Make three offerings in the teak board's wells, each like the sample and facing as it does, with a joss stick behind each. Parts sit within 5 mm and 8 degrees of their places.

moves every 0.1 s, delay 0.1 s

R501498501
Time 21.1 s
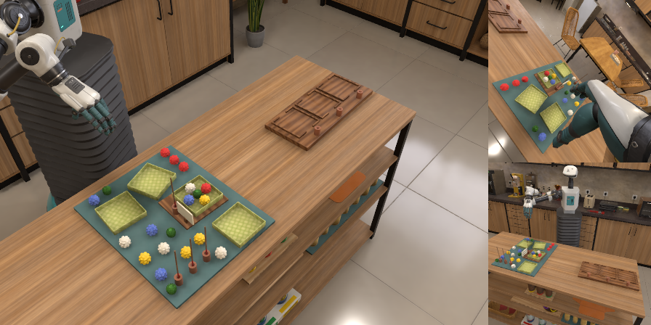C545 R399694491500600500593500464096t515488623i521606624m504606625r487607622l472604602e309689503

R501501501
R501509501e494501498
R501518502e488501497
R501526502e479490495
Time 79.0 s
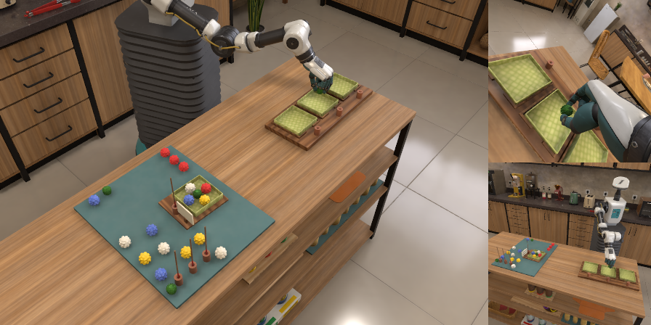C545 R570748598500600500593500464009t517530624i515564625m507544564r490542558l479541552e483723645

R499520501
R499513501
R500506501
R499503502
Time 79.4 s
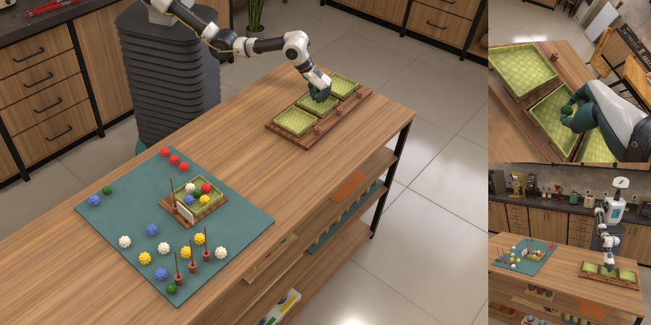C545 R570757598500600500593500464009t517530624i515564625m507544564r490542558l479541552e481727646

R499500502
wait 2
R500498501t500504499i501495499
Rt500501500i500498500
R499499501t500499500i500501500
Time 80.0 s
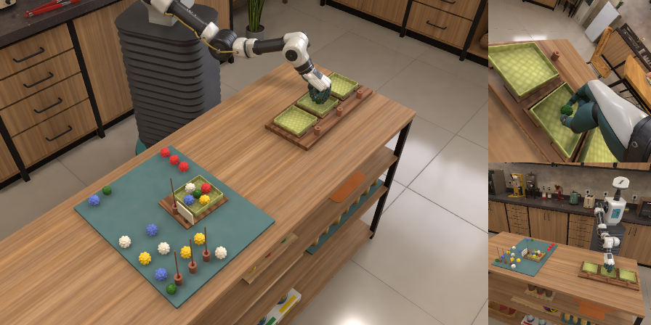C545 R570758598500600500593500464009t517530624i515564625m507544564r490542558l479541552e481727646

R499498501t500497500i500503500
R499494501t500495500i500505500
R499488501t499488500i500511500m500501503r500498503l500500502
R496480499t499490500i500509500m500499507r500497504l500499503
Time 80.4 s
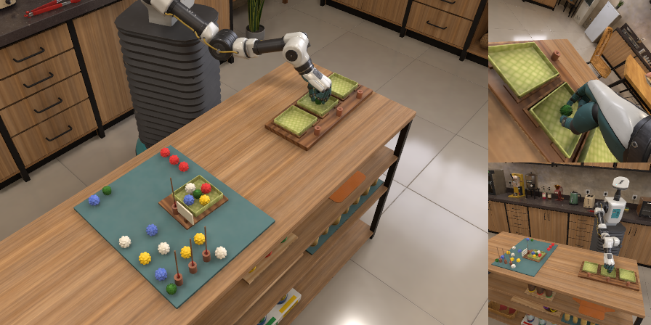C545 R570758598500600500593500464014t517527624i515567625m507544564r490542558l479541552e481727646

R492474496499502500500m500499508r500499506
R479475487498506501500t499498500
R465482479497509502500m500500503r500501503l500500502
R456489472496510502500r500500502
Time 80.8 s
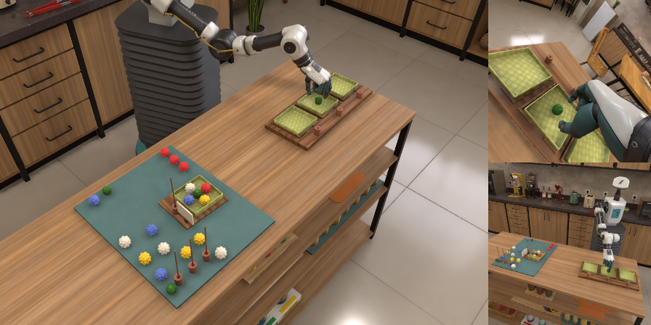C545 R566749595500600499592500460027t516517624i515576625m507544572r490540563l478540555e480727644

R454490470495511502500m500500501r500500502
R453491469496512503500l500500502
R453492470496512503500
R453493469496512504500
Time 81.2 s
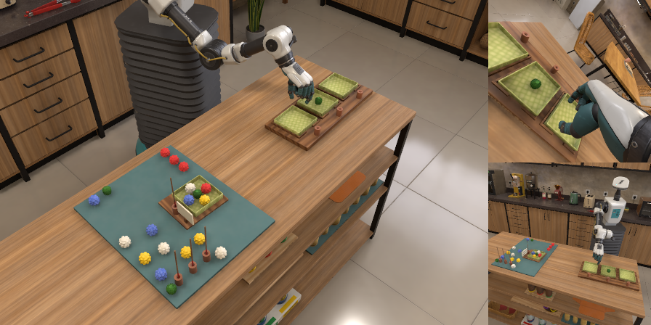C545 R548745582496600493584499446028t515517624i515576625m507544574r490540566l478540557e471734638

R453494470496512504500l501500501
R453494469496512504500m500500501
R453495470496512504500
R453496469496512504500l500499501
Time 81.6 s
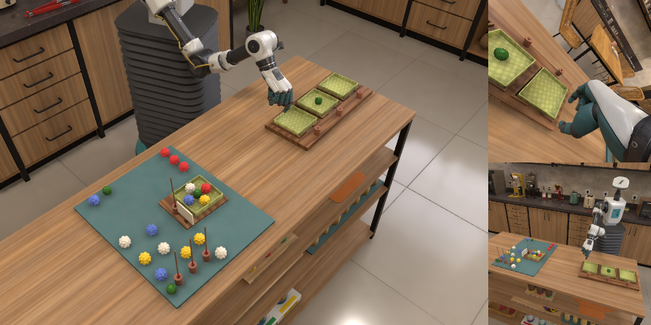C545 R528744569490599489574500433028t515517624i515576625m507544574r490540566l479540559e460738629

R454497470497512504500
R453498469497512504500
R454499469497512504500
R453500469497512504500
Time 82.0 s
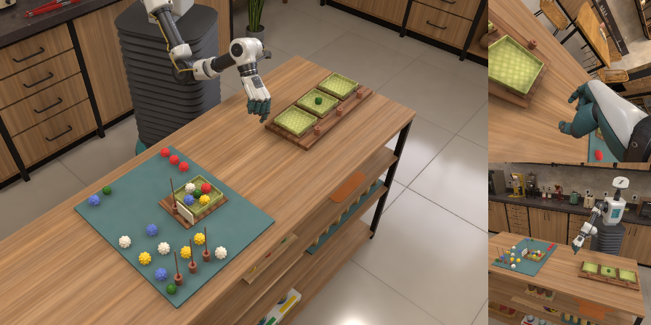C545 R508743556482598486561500421028t515517624i515576625m507544575r490540566l479539560e446738619

R453501469497512505500
R454501469497512505500
R454502469497512505500
R454503469498512504500
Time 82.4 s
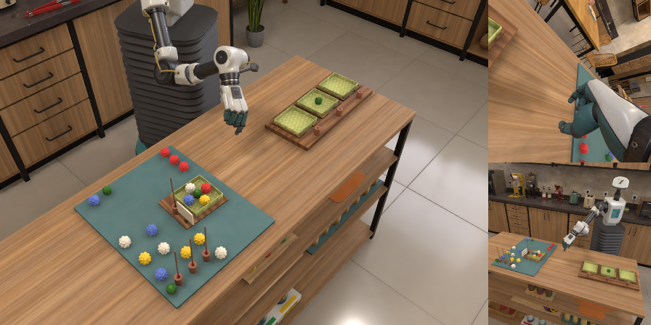C545 R488744542474596486546500411028t515517624i515576625m507544575r490540566l479539560e431735610

R453504469498512504500
R453505469498512505500
R454505469498511505500
R458505471498510504500
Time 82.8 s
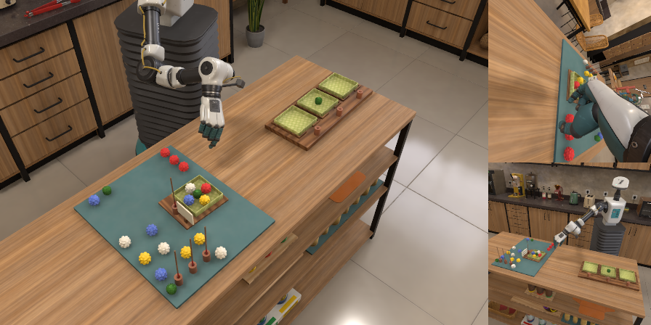C545 R469746529466593489531500405028t515517624i515576625m507544575r490540566l479539560e418728603

R462505475499510504500
R471508482499508503500
R482509489499504502500
R490508495499502501500
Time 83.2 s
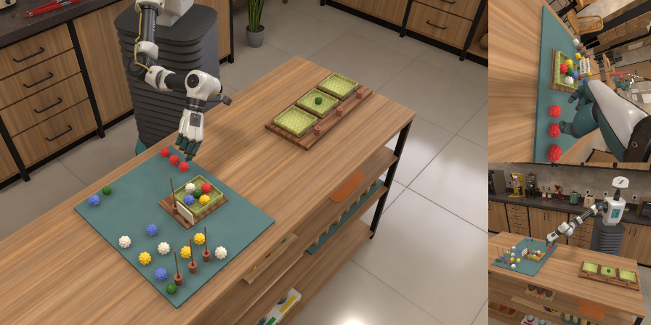C545 R453750518459591493517500401028t515517624i515576625m507544575r490540566l479539560e413724601

R495504499
R498502501
R499499501500500501500
hold
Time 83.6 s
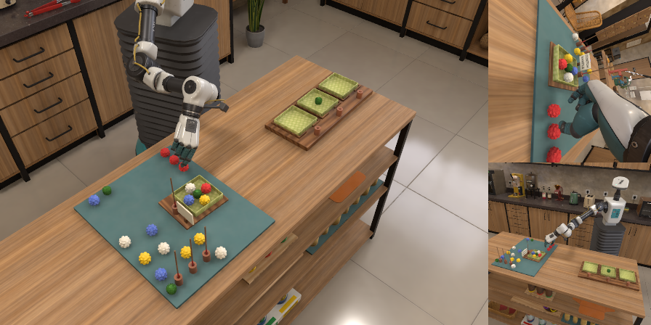C545 R451753516459591493515500401028t515517624i515576625m507544575r490540566l479539560e412724601

R500498502
hold
hold
hold
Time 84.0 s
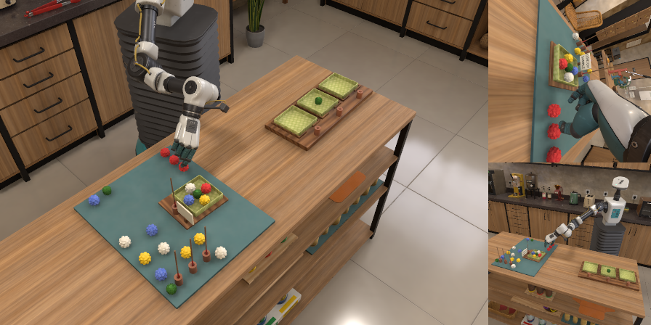C545 R451753516458590494515500401028t515517624i515576625m507544575r490540566l479539560e413725601

R500498503
hold
hold
hold
R499512501500500499500t500505500i500495500
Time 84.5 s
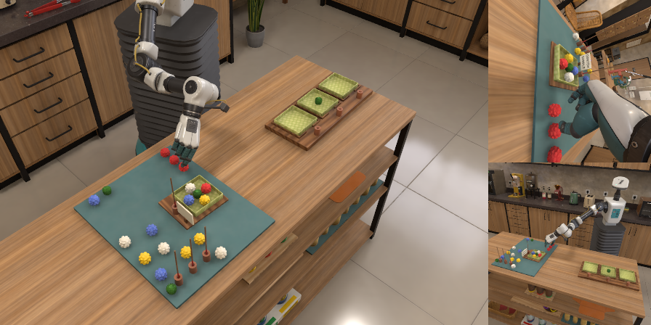C545 R451753516458590494515500401028t515517624i515576625m507544575r490540566l479539560e413725601

R498525501
R498524501t500505500i500495500
R499511501t500504500i500495500
Rt500504500i500495500
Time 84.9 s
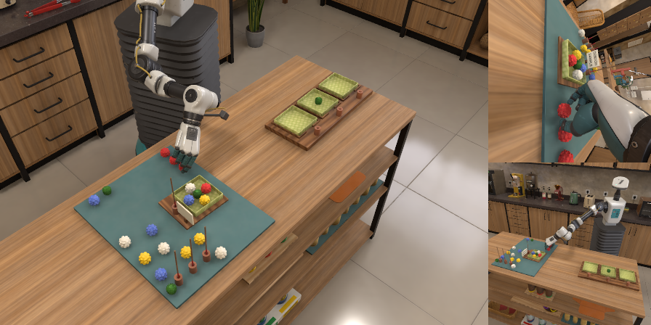C545 R451761516458591494515500401020t515522624i515571625m507544575r490540566l479539560e413727603

Rt500504500i500495500
Rt500501500i500499500
R499498501t500504499i500495499m500500499r500500499l500500499
Rt500505499m500500497r500500497l501500497
Rt500506499i501493499
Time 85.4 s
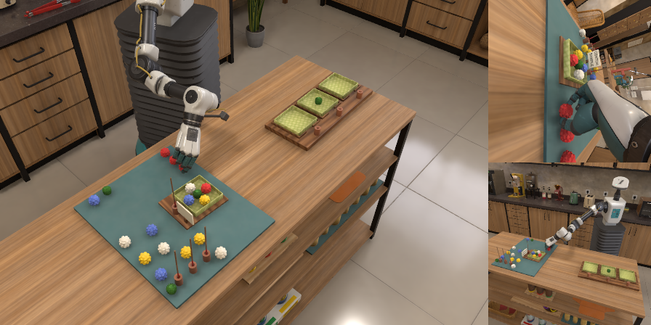C545 R451762516458591494515500401016t515524625i515568626m507544574r490540566l478539560e413728603

R499496501m500500497r500500497l501500497
R499491502t500506499m500500497r500500497
R501485503m500500497l500501498
R506479507500497500500m500500497r500501498
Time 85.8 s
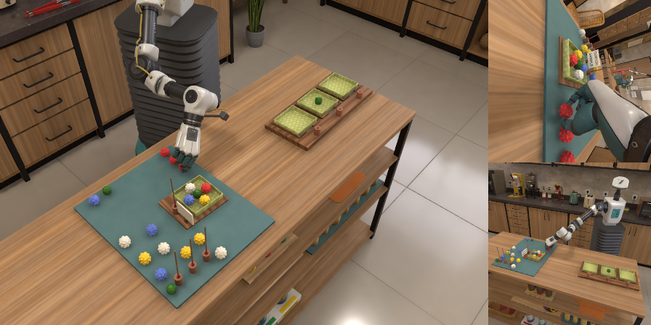C545 R451761516458591494515500401015t515525624i515567626m507544570r490540562l479539556e413727603

R513475512500493500500t501506499m500500497r500501498l500501499
R521478520500488500500
R529485526500483500500
R535489530500481500500
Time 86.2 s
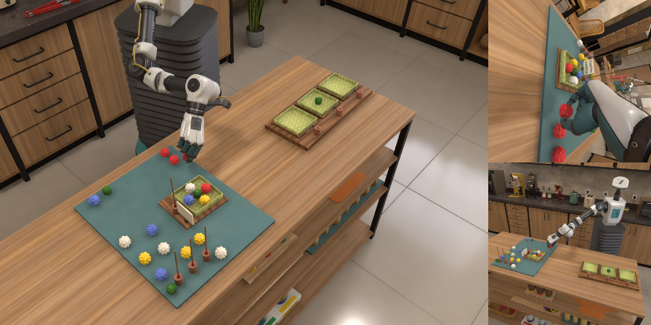C545 R456753520459591490524500403015t515525624i515567626m507544567r490541560l479540554e411725602

R537490532500480499500t501507498i501494498r500501499l500501499
R538490532500480499500i501493498m500501499
R536490531500480500500r499501499
R537490532500479500500t500507499r499501499l500500499
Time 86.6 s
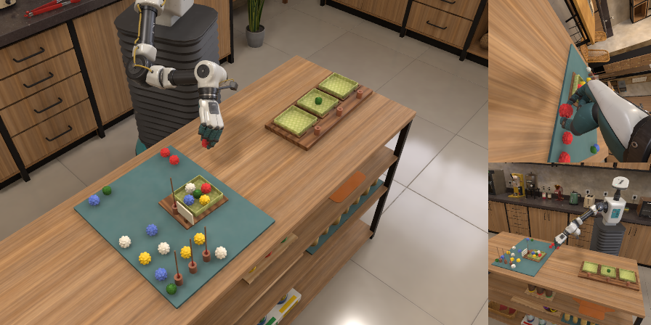C545 R471749532464591478551500414015t515525624i516567625m507544566r490542559l478541554e411729604

R537491532500479500500m500500499
R537492532501480500500r500500499
R537492531501480500500
R537493531500480499500
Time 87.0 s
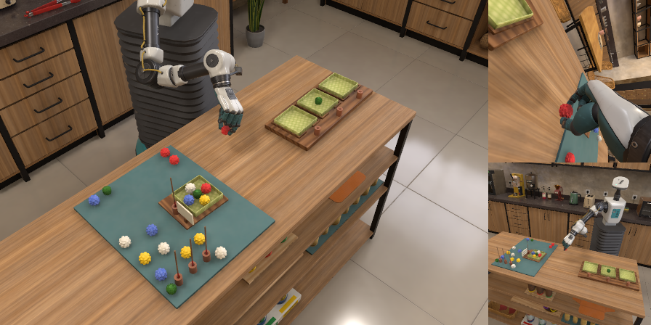C545 R487746545471591469574500432015t515525624i516567625m507545565r490542558l478541553e418735608

R536494531500480499500
R536494531500479500500
R536494531500479500500
R536496531500480500500
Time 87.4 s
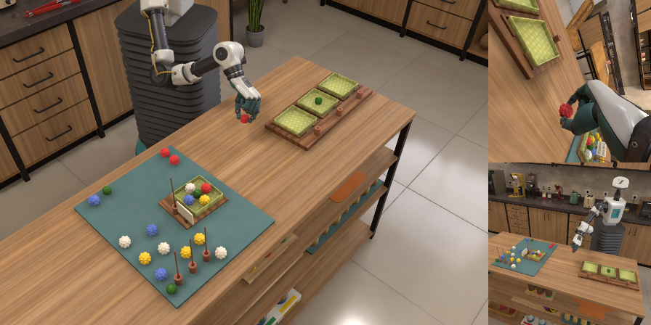C545 R503744557482591462590500457015t515525624i516567625m507545565r490542558l478541553e430741615

R537497531500480499500
R537497531500480499500
R536497531500480500500
R535499530500480500500
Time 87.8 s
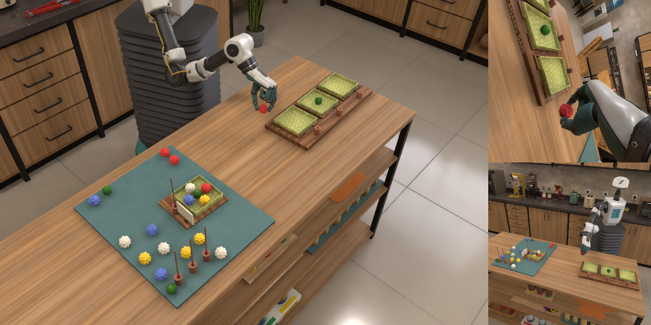C545 R519743569494591458599500485015t515525624i516567625m507545565r490542558l478541553e442744623

R536500530500479500500
R536500530500480500500
R537499531500480499500
R536500531501480499500
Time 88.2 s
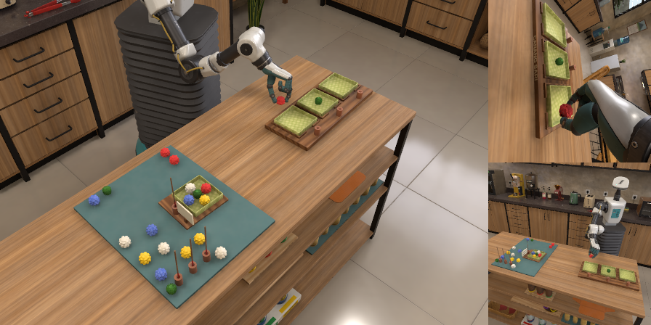C545 R535744581506591458599500514015t515525624i516567625m507545565r490542558l478541553e454743631

R535501530501480500500
R536502530500479500500
R536502529500480499500
R533505527500481499500
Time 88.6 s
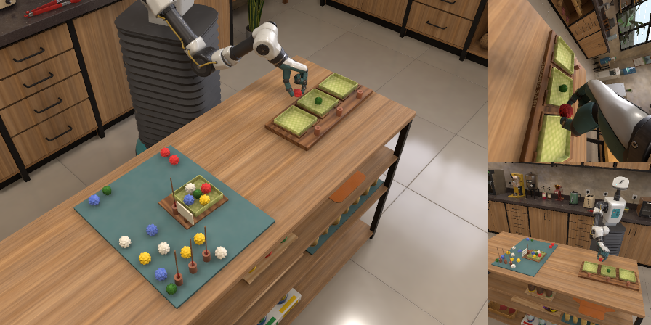C545 R551745594518591462591500542015t515525624i516567625m507545565r490542558l478541553e465739637

R528510524500484500500
R518519516500489500500t501507498
R508523508
R501522503
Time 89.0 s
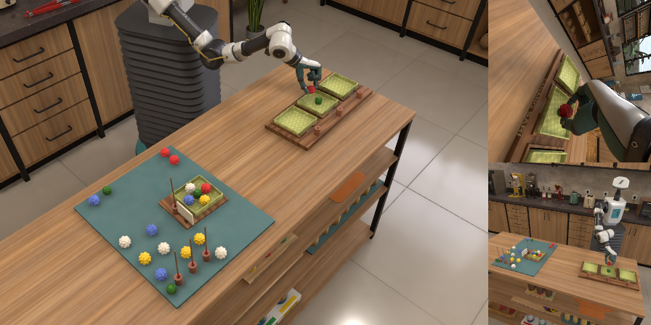C545 R563750603526591467579500562015t515526624i516567625m507545565r490542558l478541553e473735642

R499514501
R499508501
R499504501
hold
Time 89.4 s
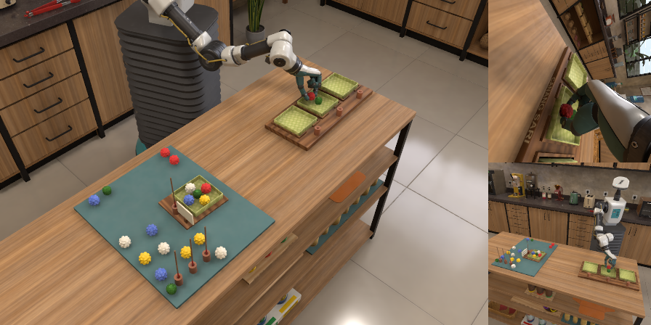C545 R564757604526591467578500562015t515526624i516567625m507545565r490542558l478541553e471737643

R499499501
hold
hold
hold
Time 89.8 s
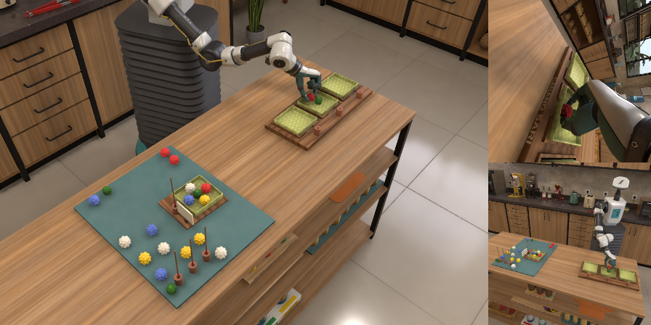C545 R564758604526591467578500562015t515526624i516567625m507545565r490542558l478541553e471738643

hold
R500497500
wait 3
R498499502t501503499i500496499
Rt499500500i500499500
R498499502t500498500i500502500
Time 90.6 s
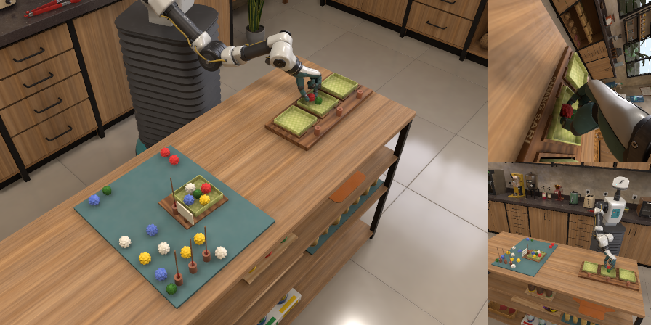C545 R564758603526591467578500562015t515525624i515567625m507545565r490542558l478541553e471737643

Rt500496500i500505500
R499494501t500493500i500509500m500499502r500500502l500500502
R500488501m500499505
R500478501m499500506r500497504l501498503
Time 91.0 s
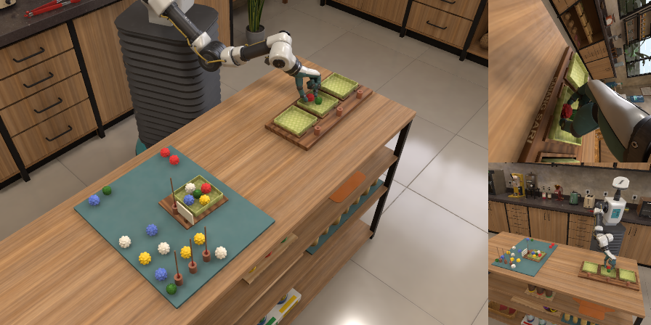C545 R563758604526591468578500562022t515521624i515572625m507544565r490542558l478541553e471738643

R500470501i500501500m499500506r500498504l501498503
R500459501m500500504l501499504
R500452501m500500503r500500502l500500503
R499457501r500500502
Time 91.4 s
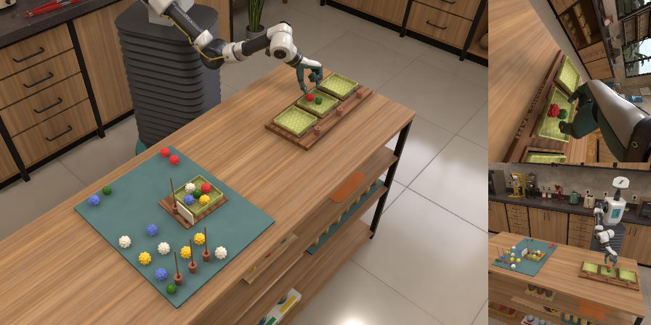C545 R564747603526591467578499562028t515517624i515576626m506544573r490540563l479539557e474734641

R499467501r500500502l500500501
R500483501r500500502
R500492501
hold
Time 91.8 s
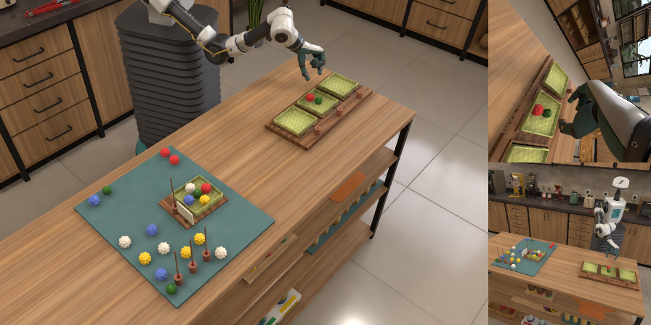C545 R564733603527591467578499562028t515517624i515576626m506544574r490540565l478539559e478728640

hold
hold
B500498500
B499495500
B498490500
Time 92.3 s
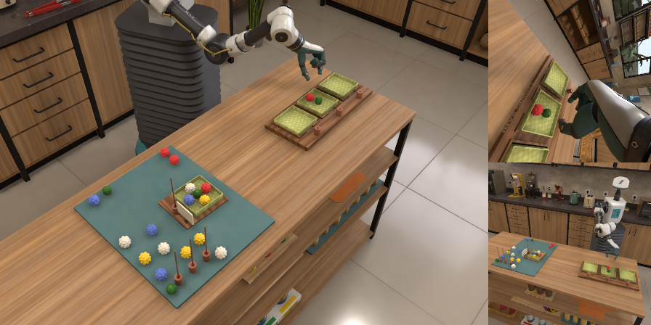C545 R563733603526591467578500562028t515517624i515576626m506544574r490540566l478539559e477728639

B497486500
B496482500
R499498501 B495479500
B495475500
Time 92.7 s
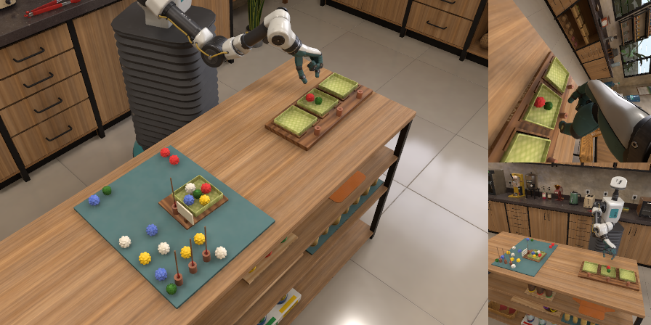C545 R560733598526591467578500562028t515517624i515576626m506544574r490540566l478539559e474728635

B494471499
B493468499
B493465500
B492461500
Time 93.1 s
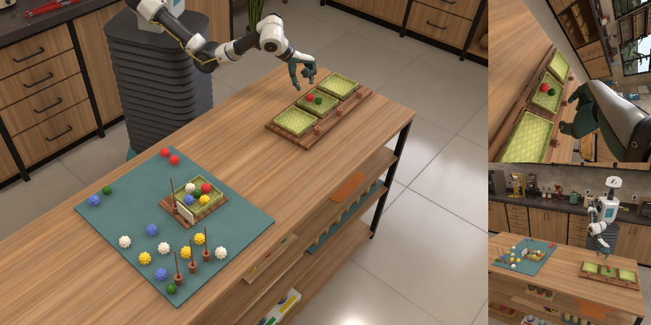C545 R553733587526591467578500562028t515517624i515576626m506544574r490540566l478539559e468728625

B491458500
B490455499
B490454500
B490451500
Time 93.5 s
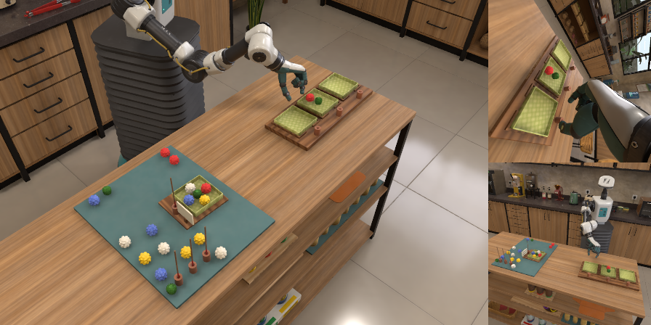C545 R543733571526591467579500562028t515517624i515576626m506544574r490540566l478539559e459728610

B490449500
B489446499
B488444499
B488444499
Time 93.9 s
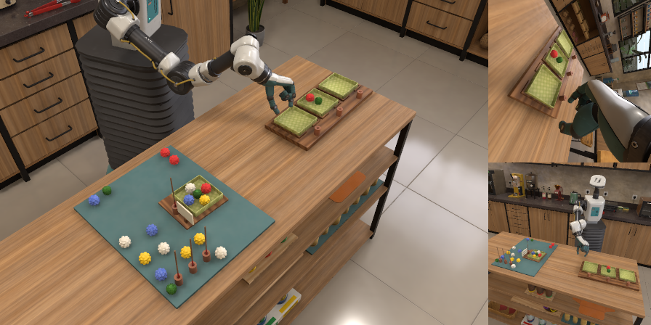C545 R532733553526591467579500562028t515517624i515576626m506544574r490540566l478539559e447728592

B488444500
B488442500
B488441500
B488442499
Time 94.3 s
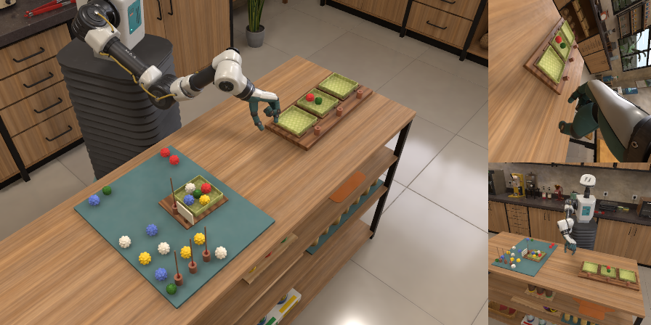C545 R518733532526591467579500562028t515517624i515576626m506544574r490540566l478539559e434728571

B487440499
B487441499
B488443500
B488444500
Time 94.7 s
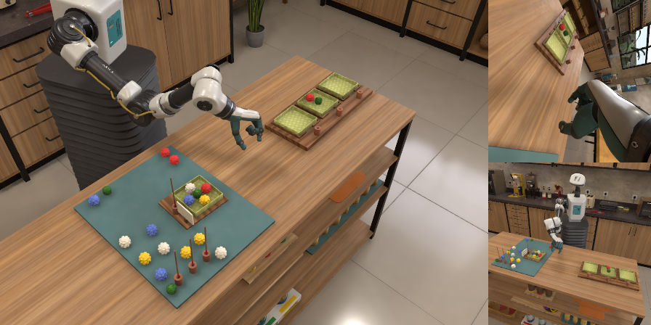C545 R504733510526591467579499562028t515517624i515576626m506544574r490540566l478539559e420728550

B488444499
B489446499
B489446499
B489448500
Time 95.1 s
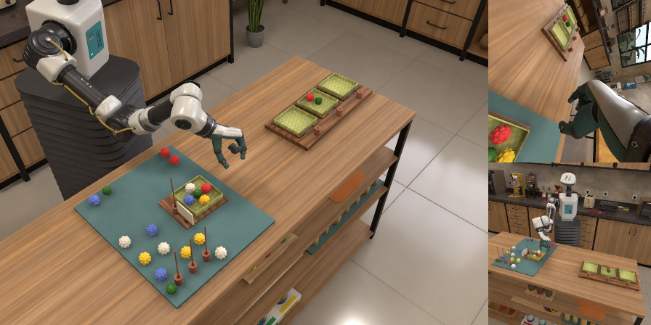C545 R491733491526591467579500562028t515517624i515576626m506544574r490540566l478539559e407728530

B490452500
B491454500
B491456500
B491460500
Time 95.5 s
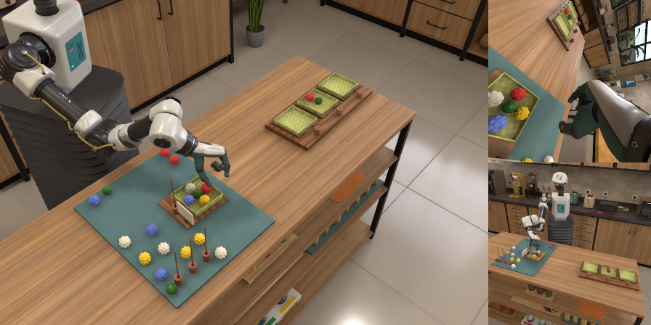C545 R480733473526591467579500562028t515517624i515576626m506544574r490540566l478539559e396728512

B492463499
B493466499
B494469500
B494472500
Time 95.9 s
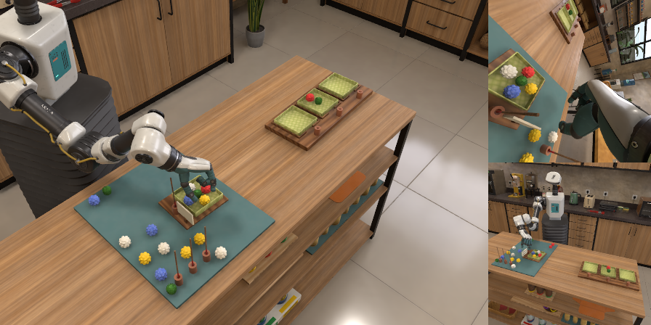C545 R471733460526591467579500561028t515517624i515576626m506544574r490540566l478539559e387728499

B495476500
B496480500
B497483500
B497488500
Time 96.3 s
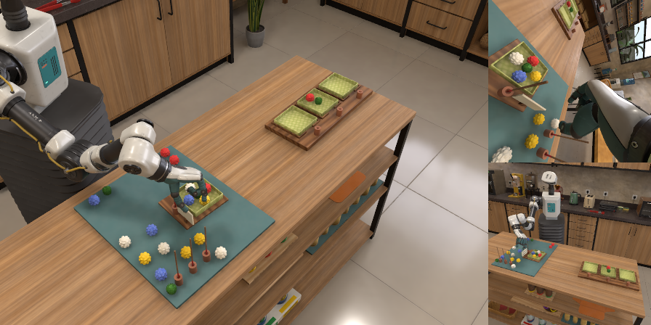C545 R466733452526591467579499561028t515517624i515576626m506544574r490540566l478539559e381728490

B498492500
B499496500
hold
hold
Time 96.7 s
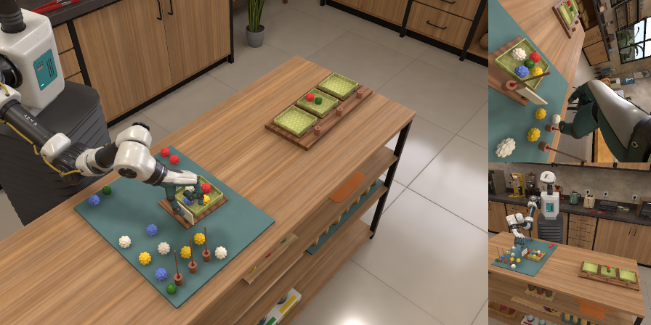C545 R464733449526591467579500561028t515517624i515576626m506544574r490540566l478539559e379728486

hold
hold
R498498499
R494499492500501500500
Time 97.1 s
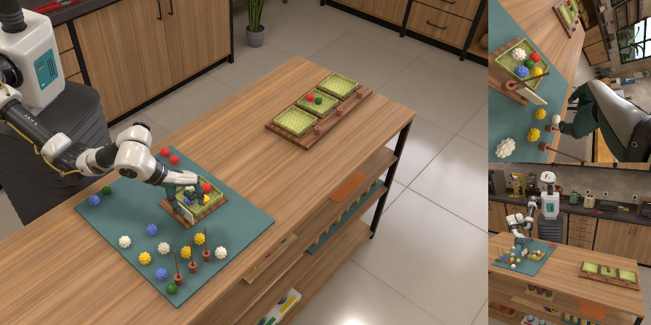C545 R464733449526591467579500561028t515517624i515576626m506544574r490540566l478539559e379728486

R488500483500503500500
R482502473500504500500
R479504467500505500500
R477507462499505500500
